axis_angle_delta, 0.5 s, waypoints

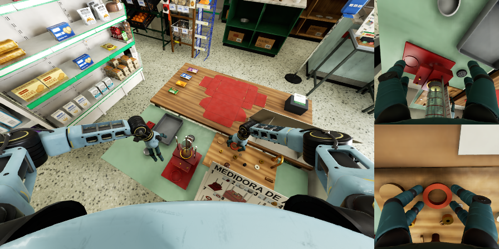R 456 -326 30, 0 0 -100, -49 -87 0, 52, tips 18 -34 131, 19 34 132, -19 35 131, -19 -34 131. L 397 137 160, -2 -25 -97, 100 -6 0, 112, tips 19 66 131, 19 -66 131, -19 -66 131, -19 66 131. Base. Camera 125 -2 801, 55 -1 -84, -2 -100 0

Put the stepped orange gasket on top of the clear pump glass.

right gripper: 2.4; thumb: 0.0 1.4 -0.2; index: 0.0 -1.9 -0.3; middle: 0.0 -1.8 -0.2; ring: 0.0 1.8 -0.2
left position: 0.0 0.0 0.0
base: 0.0 0.0 0.0
